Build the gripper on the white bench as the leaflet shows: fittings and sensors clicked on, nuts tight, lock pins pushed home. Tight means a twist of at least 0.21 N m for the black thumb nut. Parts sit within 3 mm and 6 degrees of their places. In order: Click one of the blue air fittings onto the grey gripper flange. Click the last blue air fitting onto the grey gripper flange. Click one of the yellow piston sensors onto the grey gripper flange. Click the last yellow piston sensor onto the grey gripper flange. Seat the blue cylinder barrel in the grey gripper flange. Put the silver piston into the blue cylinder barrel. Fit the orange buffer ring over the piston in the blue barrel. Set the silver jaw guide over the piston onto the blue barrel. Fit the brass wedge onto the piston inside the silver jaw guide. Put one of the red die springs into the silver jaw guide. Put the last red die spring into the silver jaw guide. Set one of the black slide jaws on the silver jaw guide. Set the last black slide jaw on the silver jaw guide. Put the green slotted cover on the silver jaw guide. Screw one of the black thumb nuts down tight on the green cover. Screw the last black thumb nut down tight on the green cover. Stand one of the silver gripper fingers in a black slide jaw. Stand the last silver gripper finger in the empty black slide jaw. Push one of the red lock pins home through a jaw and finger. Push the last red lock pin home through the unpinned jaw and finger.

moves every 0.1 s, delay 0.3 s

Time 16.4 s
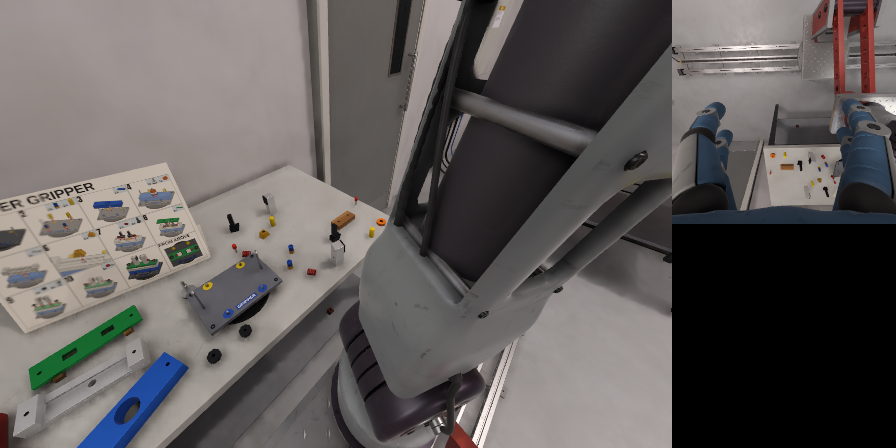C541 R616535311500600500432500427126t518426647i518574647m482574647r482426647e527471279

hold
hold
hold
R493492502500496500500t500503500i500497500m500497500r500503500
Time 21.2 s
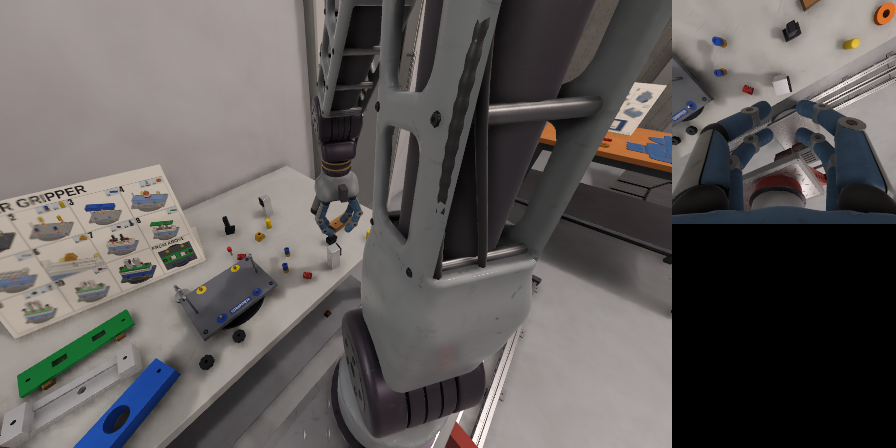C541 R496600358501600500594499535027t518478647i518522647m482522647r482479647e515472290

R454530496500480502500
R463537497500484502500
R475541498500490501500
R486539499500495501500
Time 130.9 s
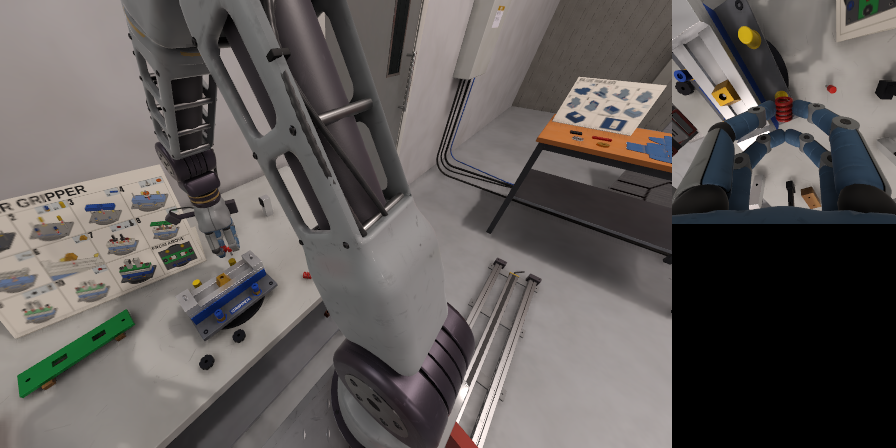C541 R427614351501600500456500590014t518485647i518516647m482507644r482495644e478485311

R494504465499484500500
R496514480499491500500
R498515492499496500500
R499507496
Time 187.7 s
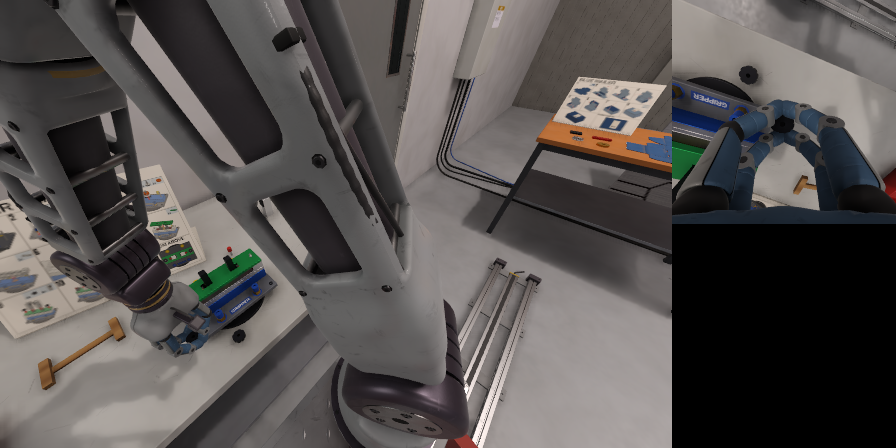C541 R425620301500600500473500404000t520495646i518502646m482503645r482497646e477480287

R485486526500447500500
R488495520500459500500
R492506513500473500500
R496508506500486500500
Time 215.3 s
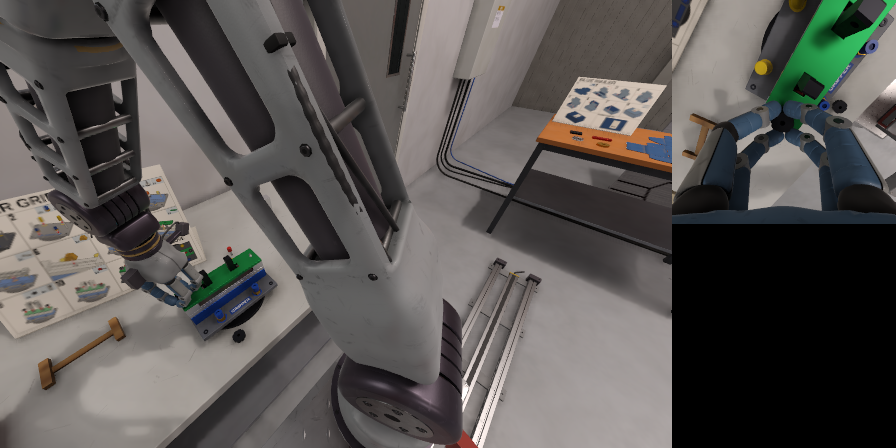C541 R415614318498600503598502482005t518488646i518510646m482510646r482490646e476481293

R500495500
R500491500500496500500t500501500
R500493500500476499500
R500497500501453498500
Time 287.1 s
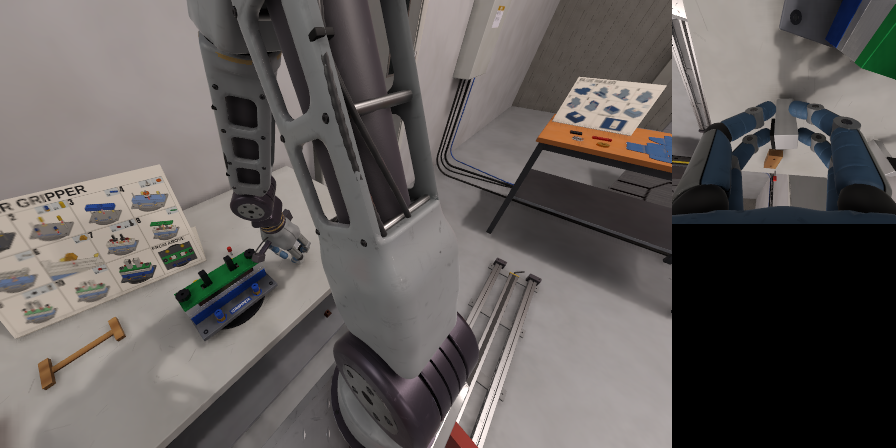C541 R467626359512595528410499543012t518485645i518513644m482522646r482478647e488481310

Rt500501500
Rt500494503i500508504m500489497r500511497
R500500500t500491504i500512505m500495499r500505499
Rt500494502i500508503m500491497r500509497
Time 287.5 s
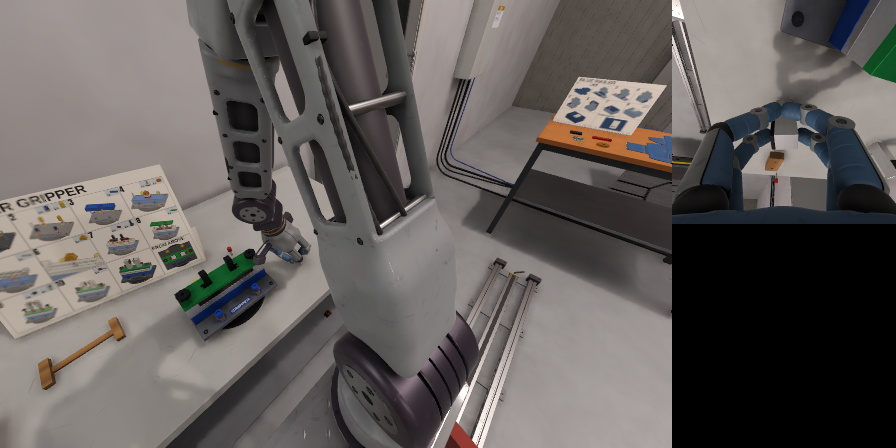C541 R467627358513595528410499543000t518491642i518505640m482522646r482478646e487482311

Rt500503498i500496498m500483494r500517494
Rt500509496i500488495m500479492r500521492
hold
Rt500504499i500494498
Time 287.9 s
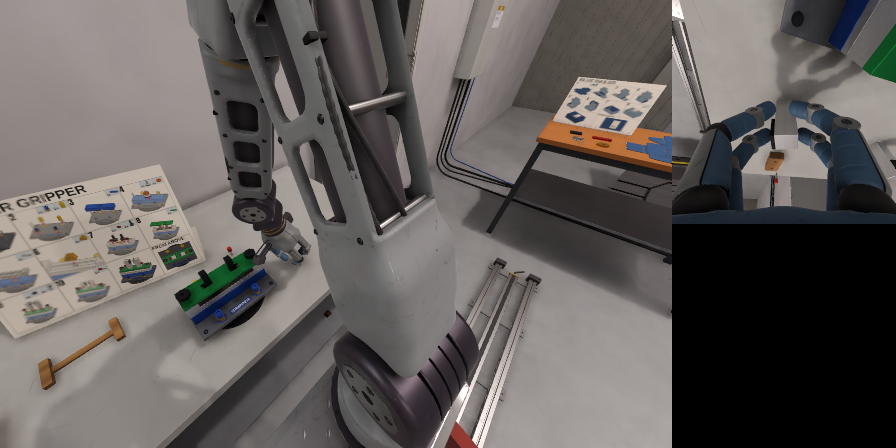C541 R467627358513595528410499543014t518484645i518514644m482522646r482477647e487482311

hold
R500500501t500494502i500508503m500490497r500511497
Rt500491503i500512504m500495499r500505499
Ri500512504
Rt500501500i500501500m500487496r500513496
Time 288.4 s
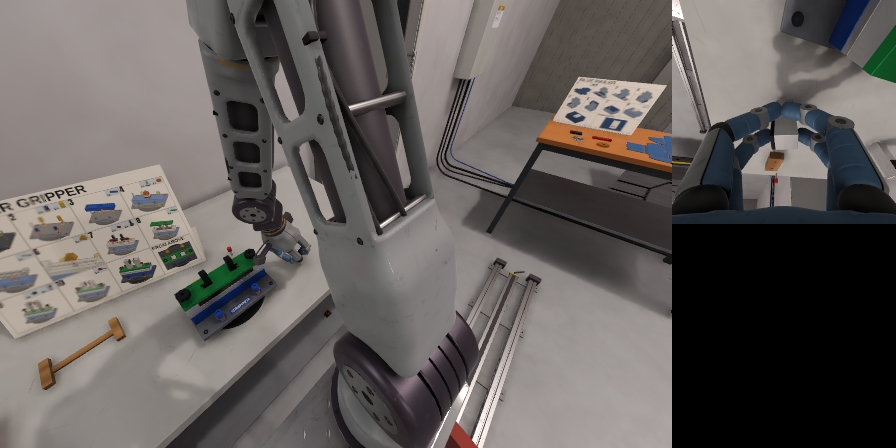C541 R467627358513595528410499543000t518491642i518505641m482521646r482478646e487482311

Rt500509497i500489496m500479493r500521493
Ri500487494m500479492r500522492
Ri500491496r500521492
Rt500497501i500502501m500487496r500514496
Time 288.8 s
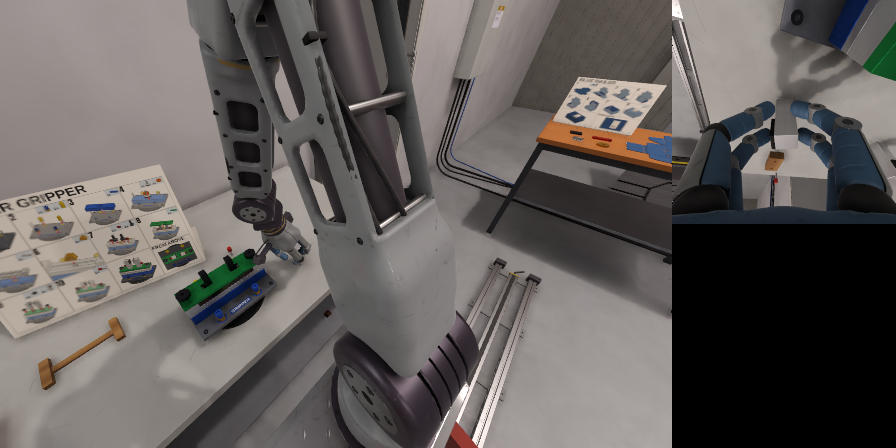C541 R468627359513595528410499543016t518483645i518515645m482522647r482477647e487482311

Rt500487503i500515505m500498499r500503499
Rt500482504i500522506m500505500r500495500
Rm500506500r500495500
Rm500506500r500495500
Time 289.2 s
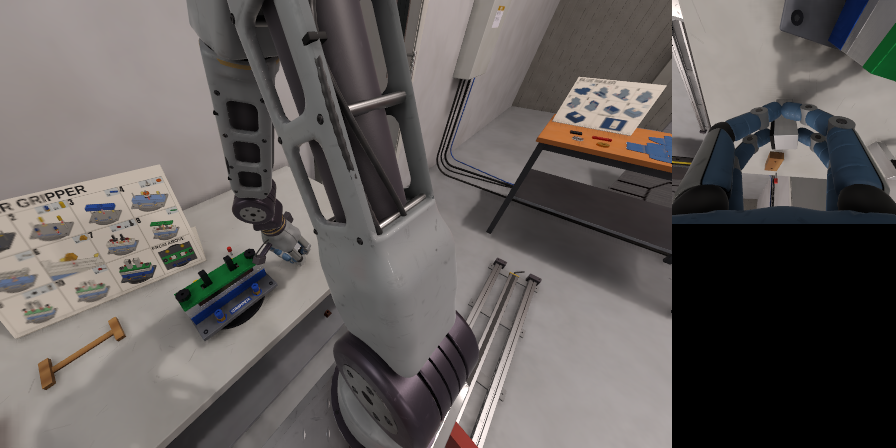C541 R467627359513595528410499543000t518491643i518505641m482521646r482478646e487482311

Rm500503500
Ri500502500r500499500
R500498499
R499490497
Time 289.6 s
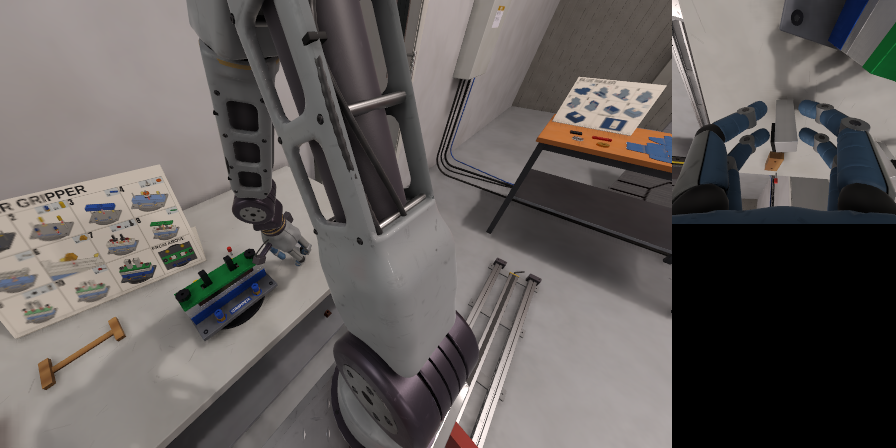C541 R467627359513595528410499543036t518474646i518525646m482527646r482473647e487482311

R499481496t500497500i500502500m500502500r500498500
R502477503496501502500i500503500
R506479512491501504500
R510485519486500505500
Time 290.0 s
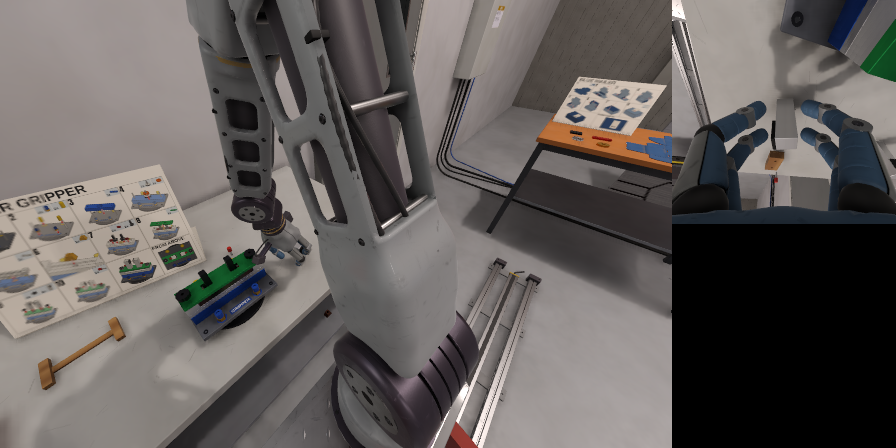C541 R467625358513595528410499543038t518473647i518527646m482528646r482472647e488481310

R512490523484499506500
R510498522485500506500
R508504518488500505500
R505506511492499503500
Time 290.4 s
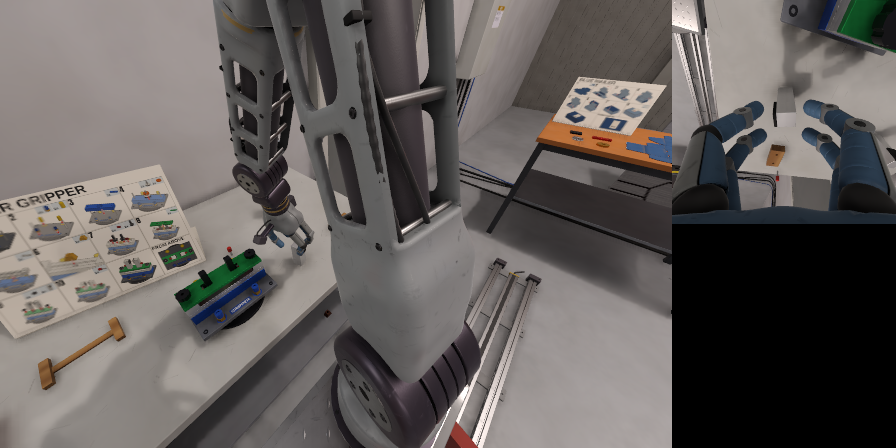C541 R469617362509598517410500544044t518470647i518530647m482530646r482470647e496478307

hold
R500501500500500501500
hold
R500500500
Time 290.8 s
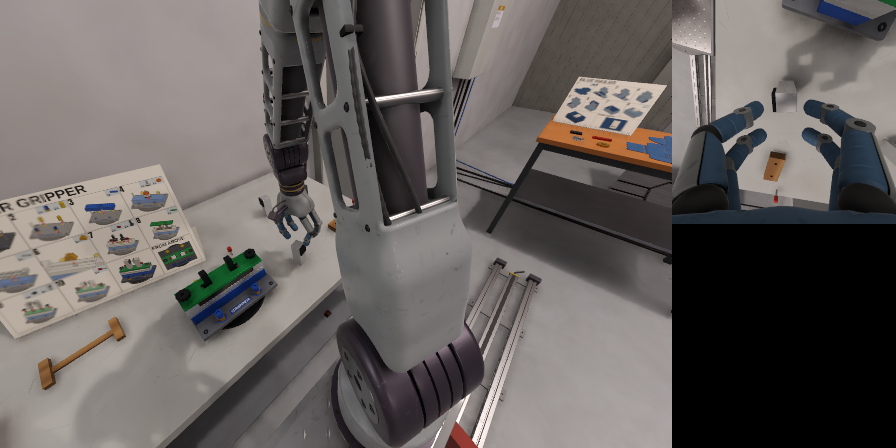C541 R473618369502600499410502544044t518470647i518530647m482530646r482470647e499481316

hold
hold
R500509501
R500517501
R500517501500501499500
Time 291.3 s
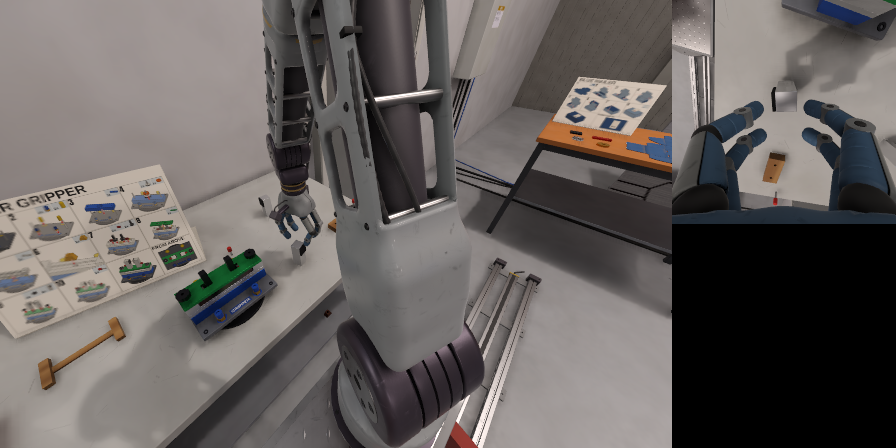C541 R473618369501600499410501544044t518470647i518530647m482530646r482470647e499481317

R500511500
R500506500500500500500
hold
hold
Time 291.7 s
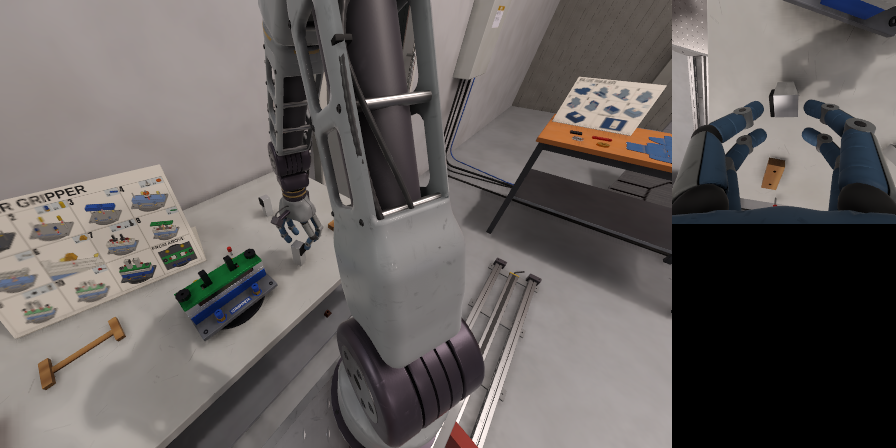C541 R473623369501600499410501544044t518470647i518530647m482530646r482470647e497483320

Rt500502500i500498500m500499500r500502500
Rt500505500i500495500m500495500r500505500
Rt500509500i500492500m500492500r500509500
Rt500510500i500489500m500489500r500511500
Rt500511500i500488500m500488500r500511500
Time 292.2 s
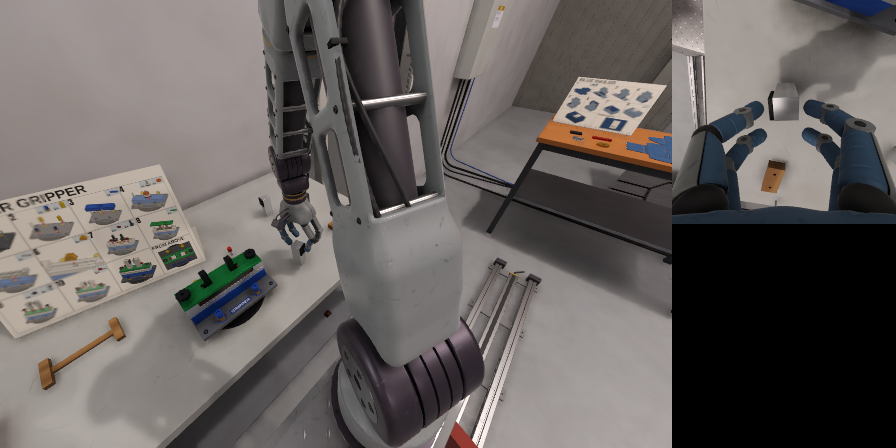C541 R473624369501600499410501544042t518471647i518529647m482529646r482471647e496484321

Rt500505498i500492498m500493498r500507498
Rt500513494i500480492m500484493r500516493
Rt500521489i500469484m500476486r500524486
Rt500522490i500469485r500522488
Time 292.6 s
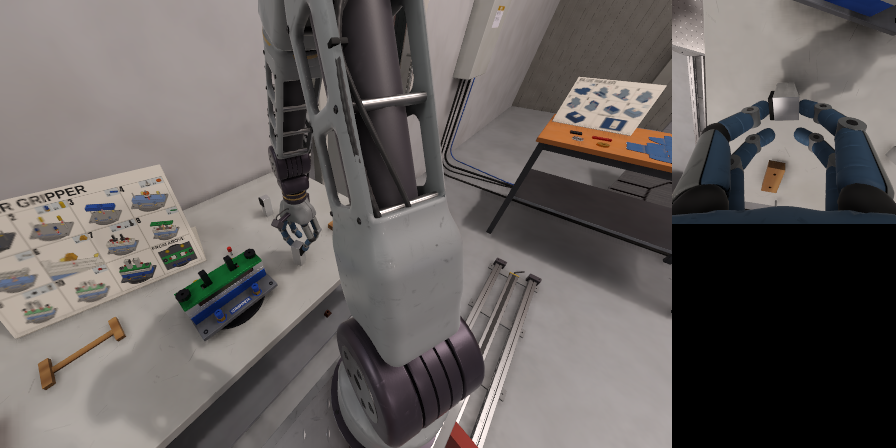C541 R473624369501600499410501544029t518478648i518523648m482518647r482482647e496484321

Rt500525490i500467484m500484492r500516492
hold
hold
R498485499500499500500
R495471497500496500500
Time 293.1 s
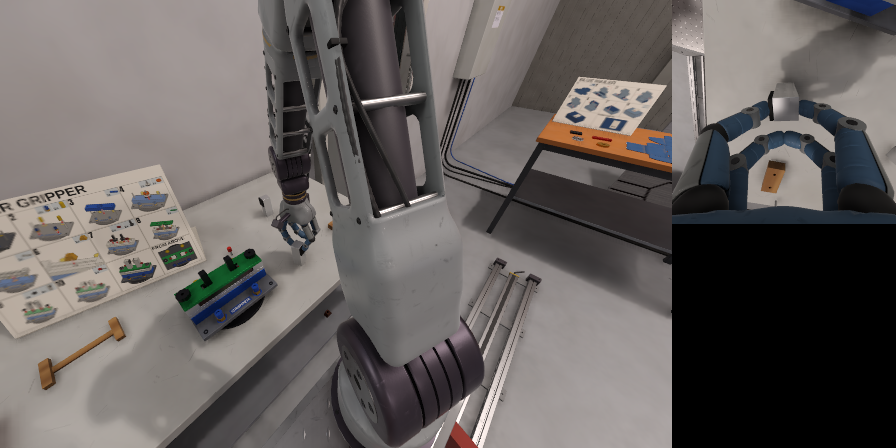C541 R473624369501600499410501544026t518479646i518522646m482505640r482495640e496484322

R485460489500490500500
R475459482499483500500
R469458477499478500500
R466460477499477500500
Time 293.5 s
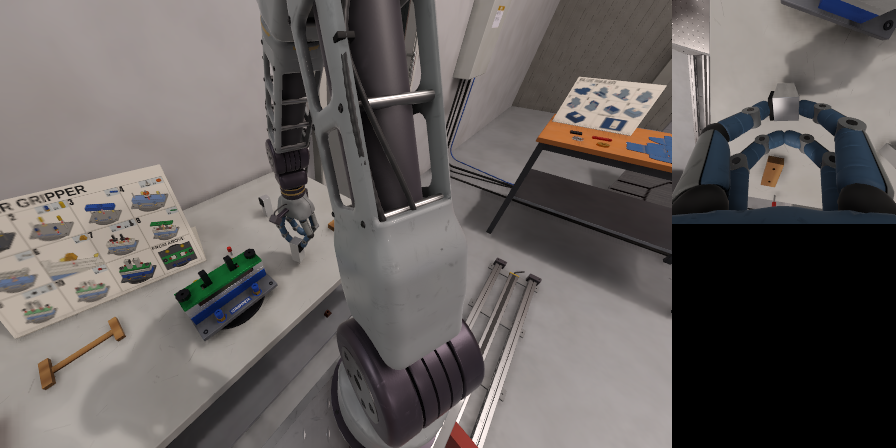C541 R472619369501600500409501542026t518479646i518522646m482505641r482495641e498481317

R465462476499476500500
R464464475499475501500
R461469472499472501500
R458474471499471501500
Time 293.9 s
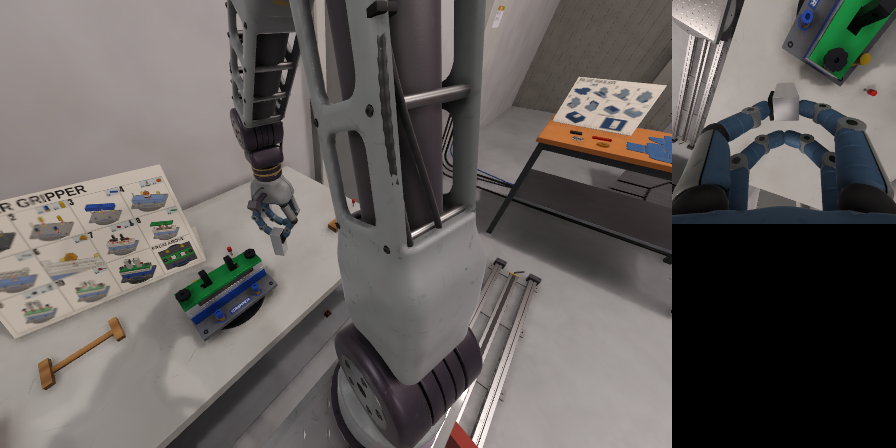C541 R460602360502600500401502515026t518479646i518522646m482505641r482495641e500476303

R456479470499470500500
R456482469499469501500
R455485469498469501500
R457489470498471501500
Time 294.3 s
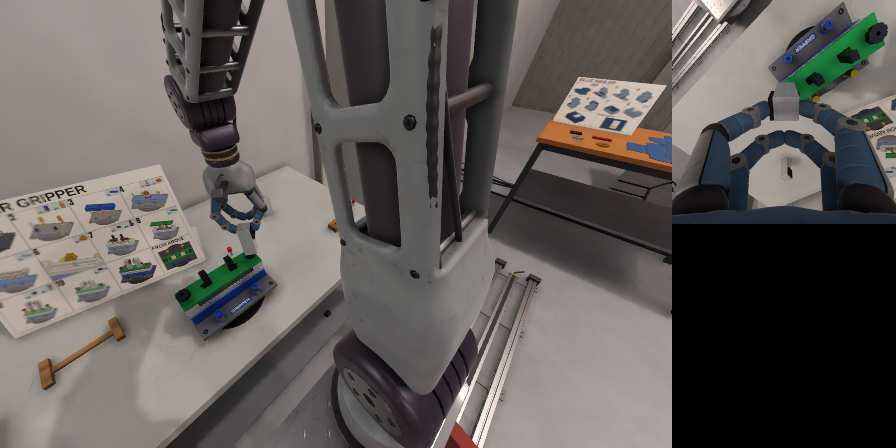C541 R444589349501600500403501476026t518479646i518522646m482505641r482495641e500474294

R468503478499478500500
R482514487500486501500
R492514495
R497506498
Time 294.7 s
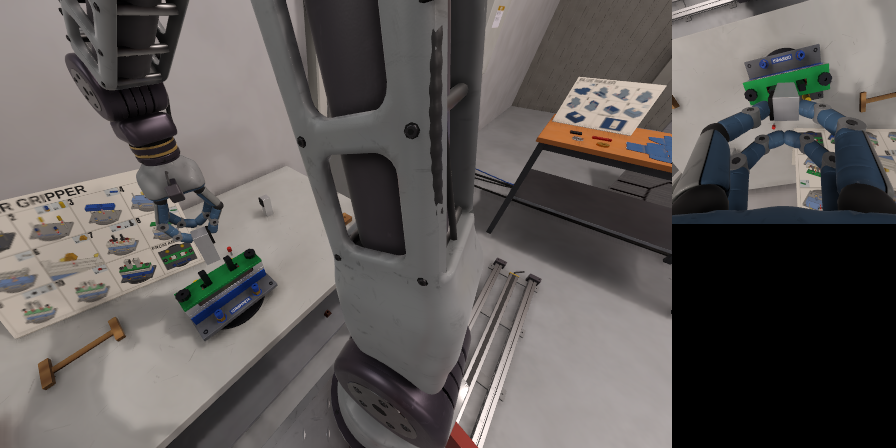C541 R426582336501600499423500437026t518479646i518522646m482505641r482495641e495475291

R499501500499500500500
R500500500
hold
hold
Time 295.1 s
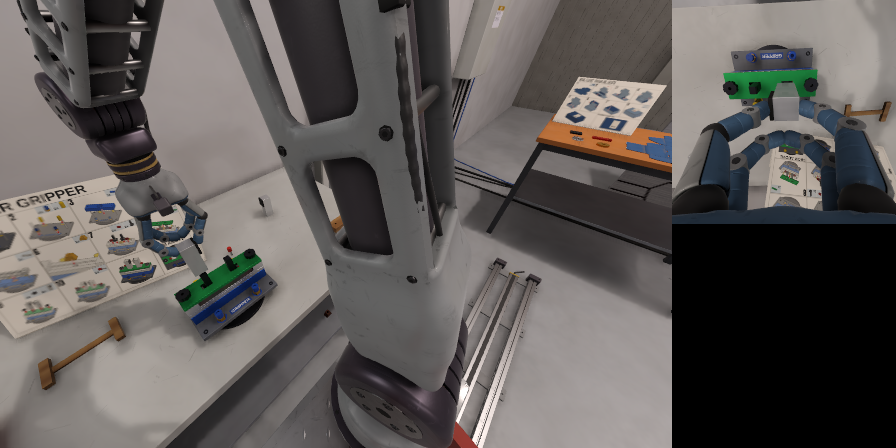C541 R420587332501600499431500427026t518479646i518522646m482505641r482495641e491476292

hold
R501501499501500500500
R502502498
R501502498
R500502500
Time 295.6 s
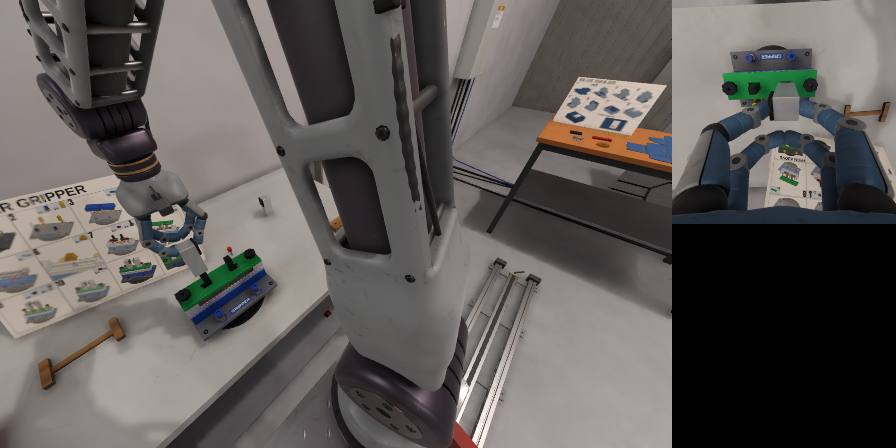C541 R420587332501600498431499427026t518479646i518522646m482505641r482495641e491476293

R500503501
R499504501
R499503501
R499503501
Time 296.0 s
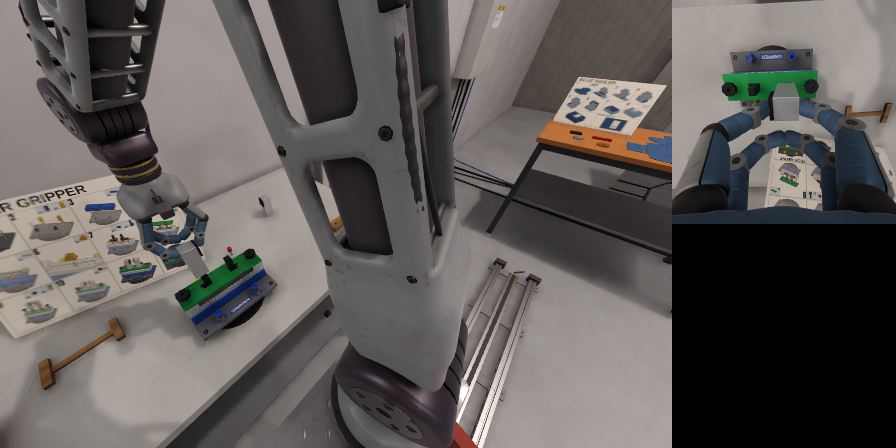C541 R421588332501600499431500427026t518479646i518522646m482505641r482495641e491476292

R500503500501500500500
R500504500
hold
hold
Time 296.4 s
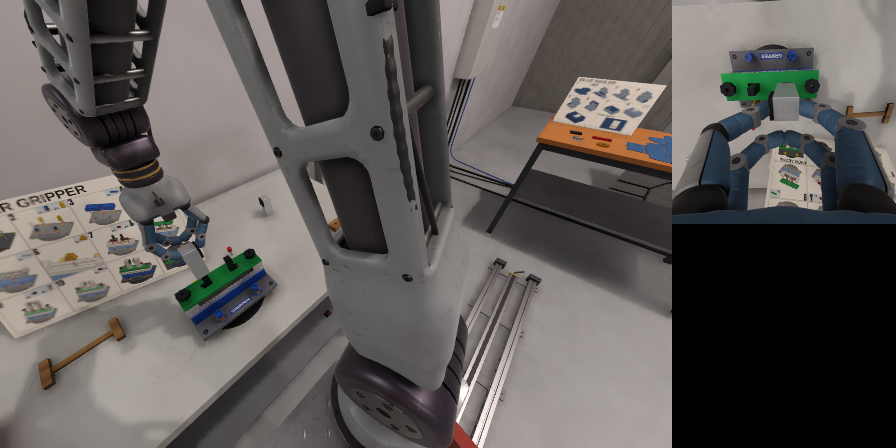C541 R420589332501600499431500427026t518479646i518522646m482505641r482495641e490476293

hold
hold
hold
hold
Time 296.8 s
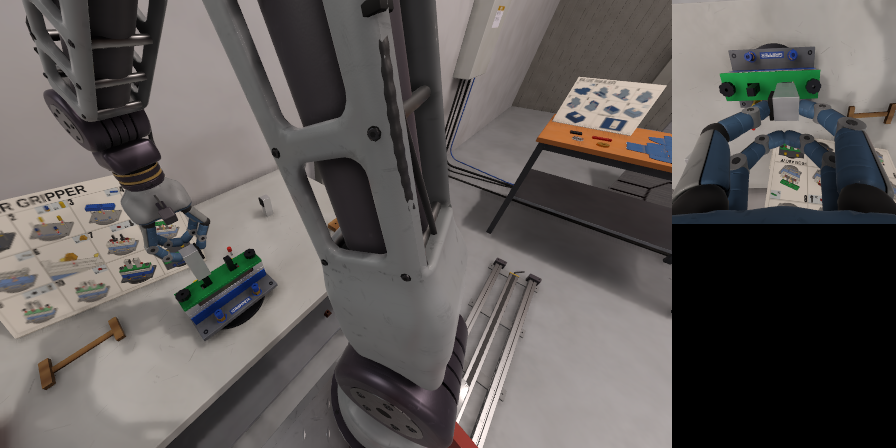C541 R421590332501600500431501427026t518479646i518522646m482505641r482495641e489476293

R501500500
R501509500
R500518500
R499519500
R500513500
R500508500
R500506500
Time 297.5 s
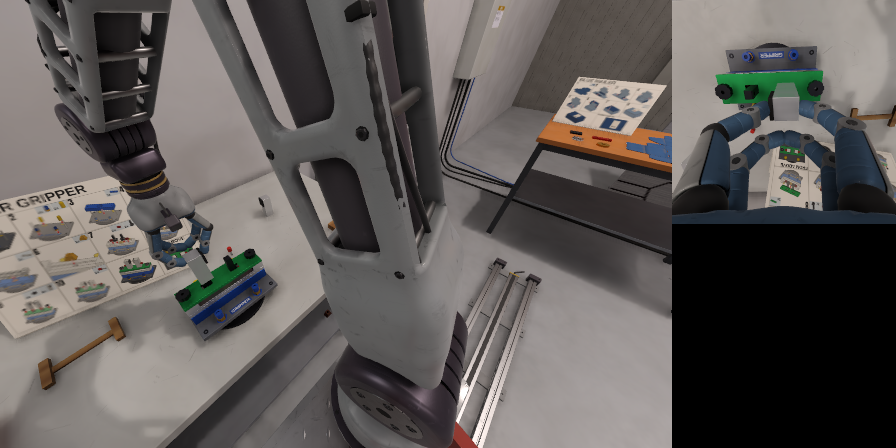C541 R421595332501600500431501427026t518479646i518522646m482505641r482495641e488477294

R500504500
hold
hold
hold
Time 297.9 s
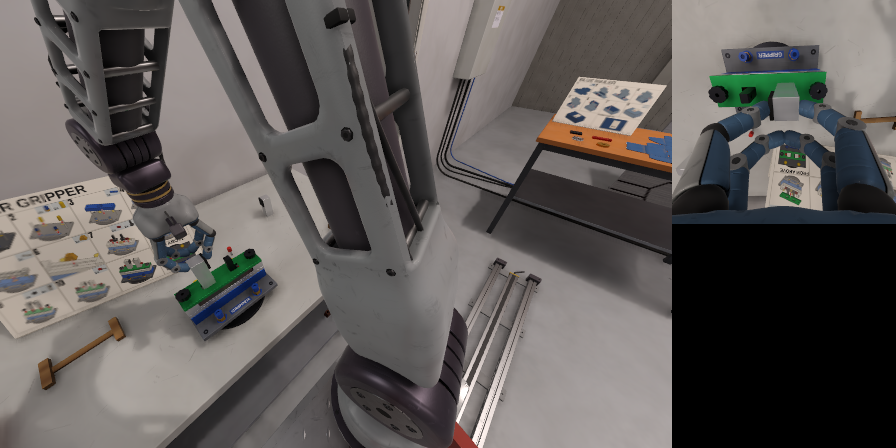C541 R421599332501600500431501427026t518479646i518522646m482505641r482495641e485478295

hold
Rt500513496i500482494m500492497r500508497
Rt500501500i500499500m500499500r500501500
Rt500499500i500501500m500501500r500499500
hold
Rt500499499i500500499m500501499r500499499
hold
Rt500496500i500504500m500505501r500495501
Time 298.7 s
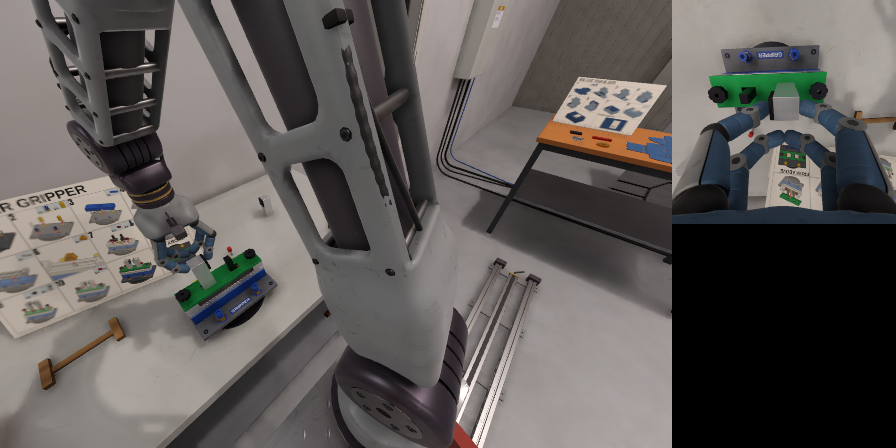C541 R421599332501600500431501427030t518477647i518524647m482507642r482493642e485478295

Rt500495500i500505500m500513503r500487503
Rt500496500m500515504r500485504
Rt500499500i500501500m500513504r500487504
R500493501i500501500m500509503r500490503
R501479501i500499500m500506502
R503475513500506500500
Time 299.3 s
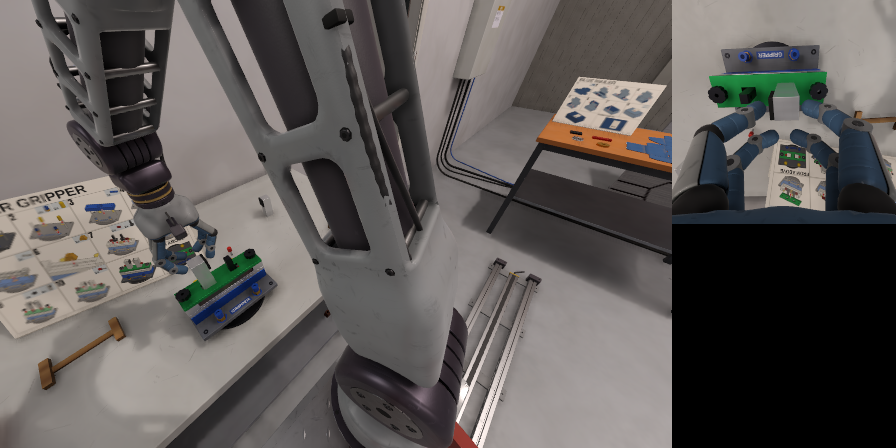C541 R421599332501600500431501427040t518472646i518528647m482517643r482483644e485478295

R505485532500516500500
R507499548500524500500r500499500
R509507554500527500500
R509512555501528500500
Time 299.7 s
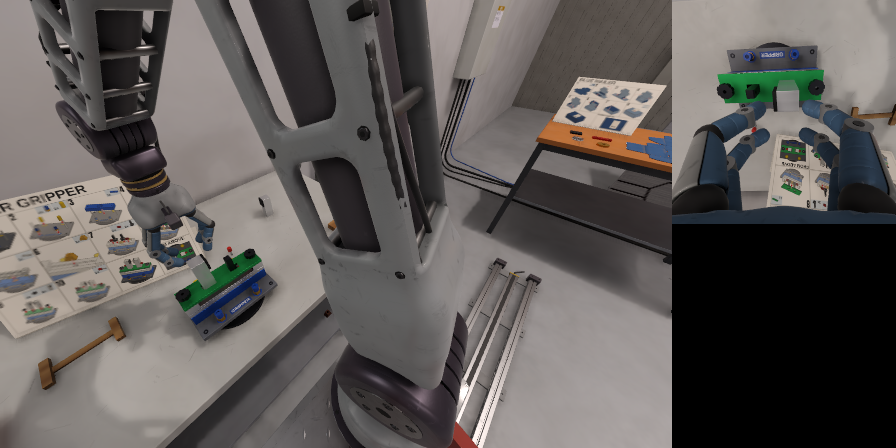C541 R421592334501600500429501429039t518473646i518528647m482526647r482474646e488477294

R509514556501528500500
R509514555501528500500
R509514556500528500500
R509514555501528500500
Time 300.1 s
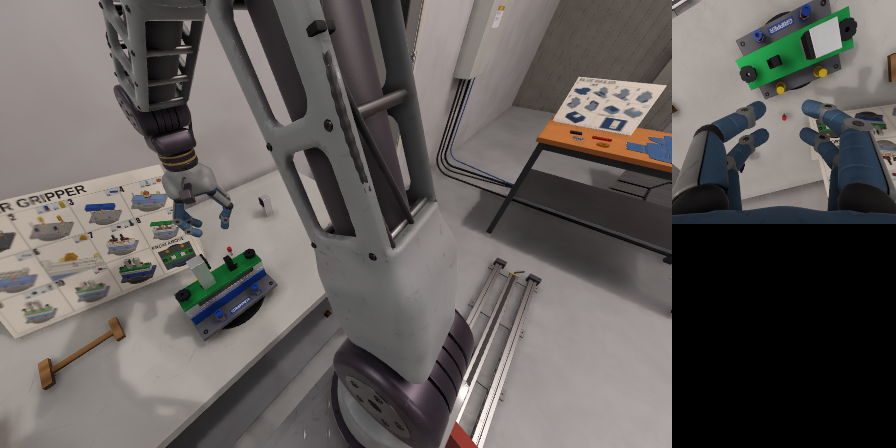C541 R424594355501600499408501460039t518473646i518528647m482527647r482473647e485480304

R509514556501527500500
R509513555501527500500
R509513556501528500500
R509513555501528500500
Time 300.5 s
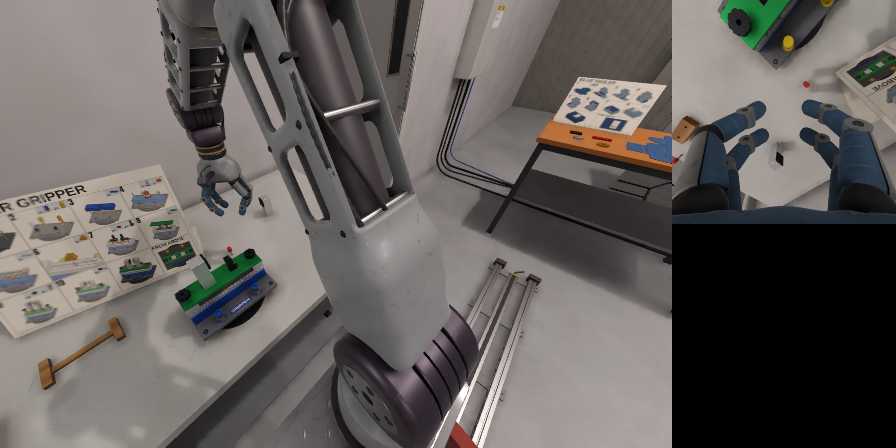C541 R428600379501600499400501500039t518473646i518528647m482527647r482473647e481487319

R509514556501528500500
R509514555501527500500
R509515554501527500500
R507519544501522500500
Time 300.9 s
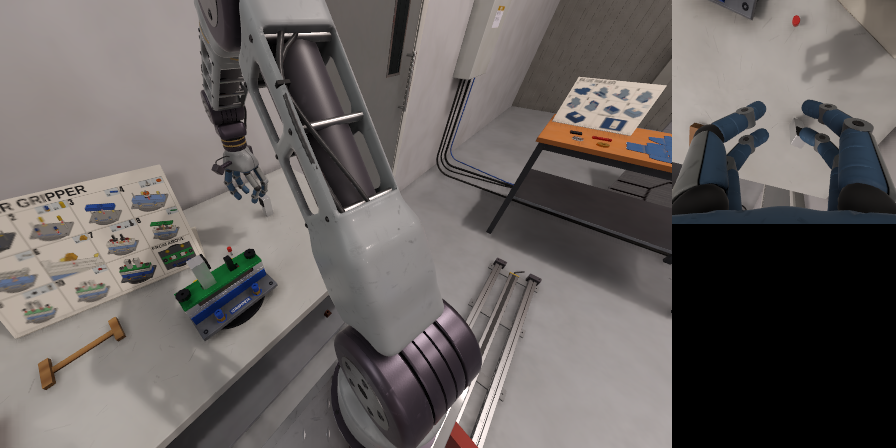C541 R431605402501600499408501539039t518473646i518528647m482527647r482473647e479497334

R505525528500514500500
R502522513500506500500
R501512504501502500500
hold
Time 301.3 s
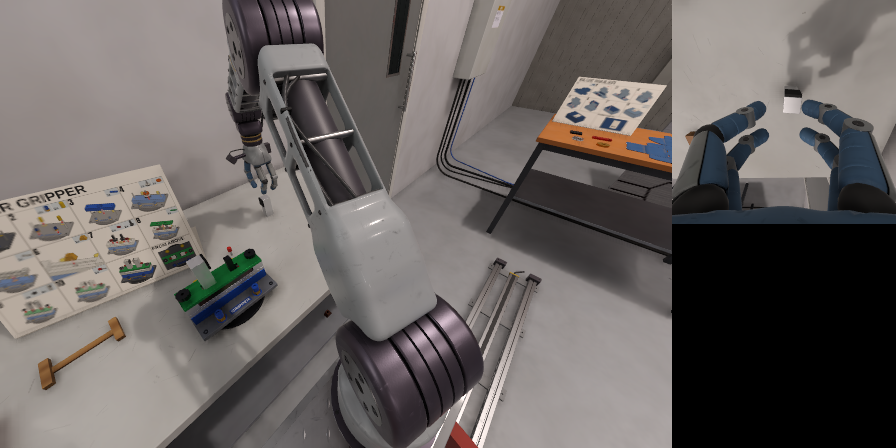C541 R435612424501600499429501570039t518473646i518528647m482527647r482473647e478511349

hold
R499500500
hold
hold
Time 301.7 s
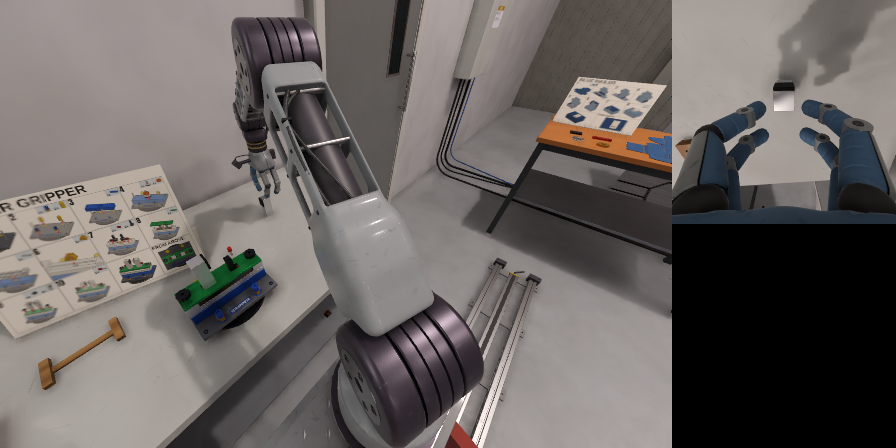C541 R436618427501600499433501574039t518473646i518528647m482527647r482473647e477515352

hold
R500511500500501500500
R500521499
R500522499500501500500
R500515499
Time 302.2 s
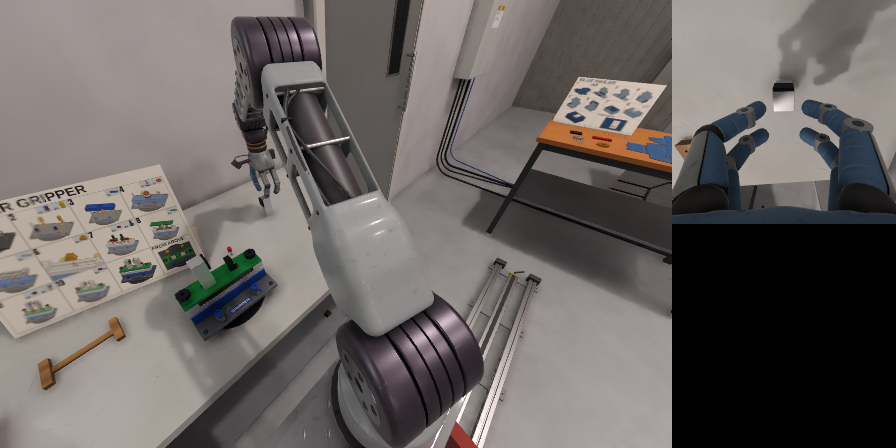C541 R435618427501600500433501574039t518473646i518528647m482527647r482473647e477515352

hold
R500503500
hold
Rt500503500i500497500m500496500r500503500
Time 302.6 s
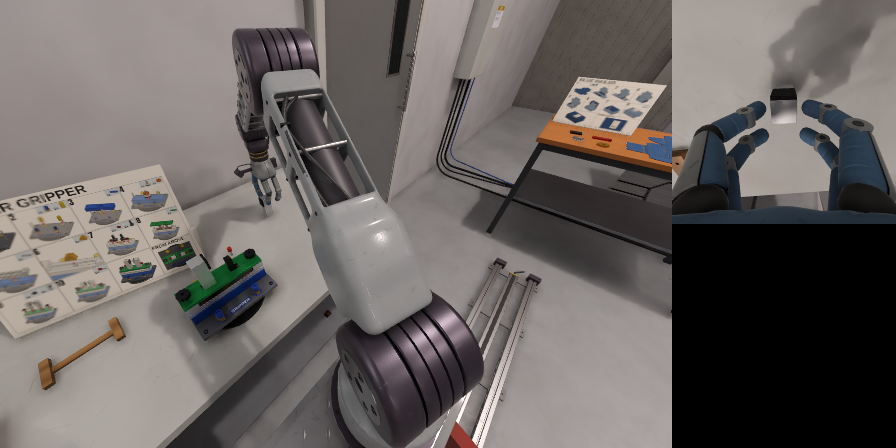C541 R435626426501600500434501575039t518473646i518528647m482527647r482473647e476518354

Rt500507500i500493500m500493500r500507500
Rt500510500i500490500m500490500r500510500
Rt500511500i500488500m500489500r500512500
Rt500502500i500498500m500498500r500502500
Rt500507496i500488495m500490495r500510495
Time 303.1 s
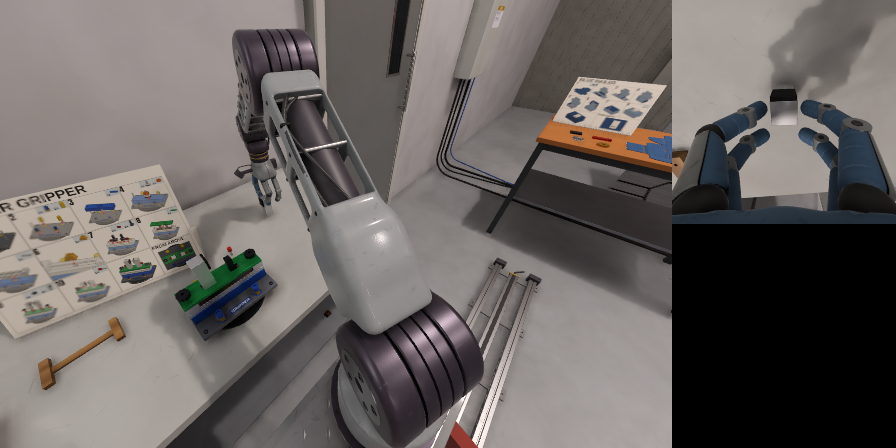C541 R435626427501600500434501575034t518476646i518526647m482524647r482475647e476518354

Rt500516492i500476488m500480489r500519489
Rt500522489i500469484m500473485r500527485
Rm500480489r500519490
Rt500523490i500469485m500483492r500517492
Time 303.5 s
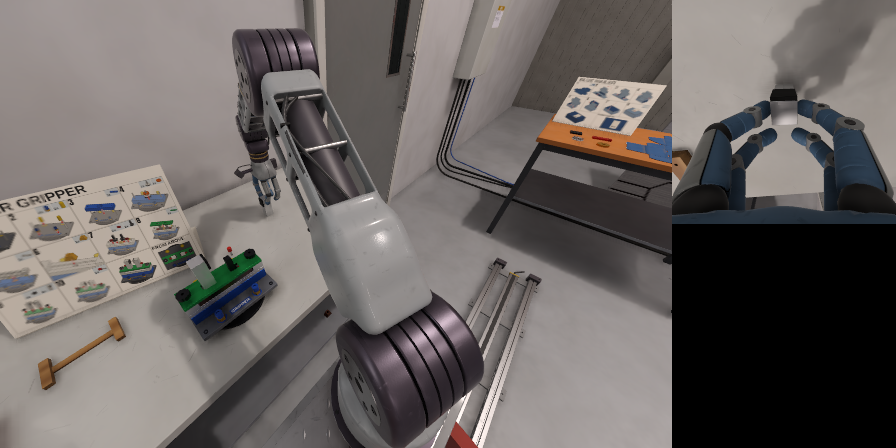C541 R435626427501600500434501575024t518480647i518521647m482516646r482484646e476518354

hold
hold
hold
R500487498
R500475493
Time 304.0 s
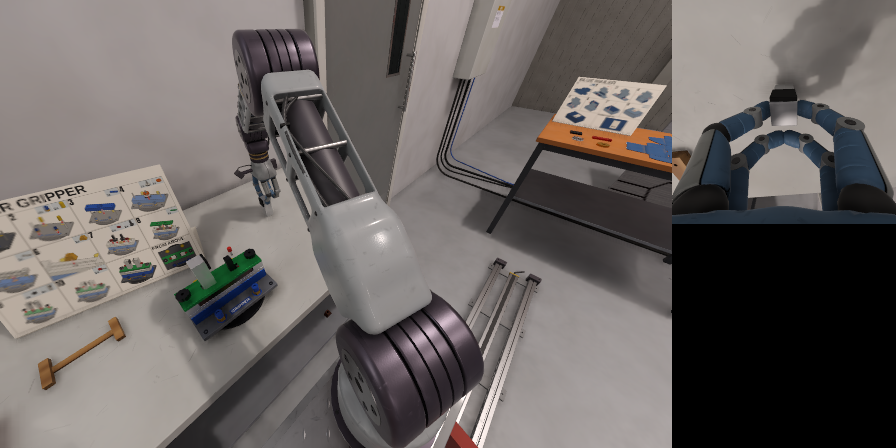C541 R435626427501600500434501575021t518482646i518519646m482505641r482494641e476518354

R500469479500499500500
R501472464
R501473455500499500500
R500477453500499500500
